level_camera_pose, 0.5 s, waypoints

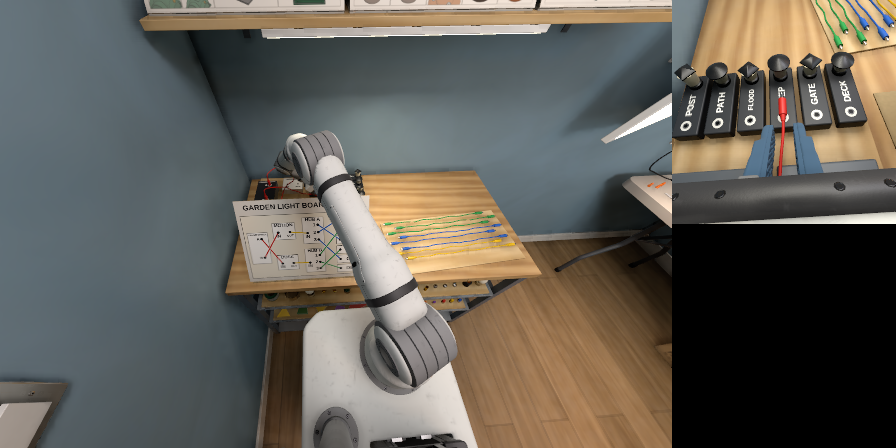R -16 673 674, 75 66 4, 4 1 -100, 19. Base. Camera 772, 0 80 59, 100 0 0
R496668418575566504504501400019 B500500500

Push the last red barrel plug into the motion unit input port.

R498669419583556505505500400019
